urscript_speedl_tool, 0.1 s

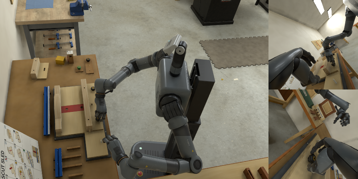R -119 1390 1058, -31 94 -17, 36 -5 -93, 19, tips 16 22 123, 26 71 125, 6 45 63, -14 43 56. L -22 1247 774, -35 74 57, 40 67 -63, 42, tips 16 -18 124, 26 -76 125, 6 -76 125, -15 -75 121. Base. Camera 1454, 6 72 69, 100 -8 0

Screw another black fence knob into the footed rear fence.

speedl(in_tool([-0.067, 0.009, 0.020, -0.01, -0.03, 0.02]), a=5) # right
rq_move(207) # right
set_thumb([0.000, 0.000, 0.000]) # right
set_index([0.003, -0.017, -0.006]) # right
set_middle([0.000, 0.000, 0.000]) # right
set_ring([0.000, 0.000, 0.000]) # right
speedl(in_tool([0.000, 0.000, 0.000, 0.00, 0.00, 0.00]), a=5) # left
rq_move(144) # left
set_thumb([0.000, 0.000, 0.000]) # left
set_index([0.000, 0.000, 0.000]) # left
set_middle([0.000, 0.000, 0.000]) # left
set_ring([0.000, 0.000, 0.000]) # left
set_base([0.000, 0.000, 0.00])
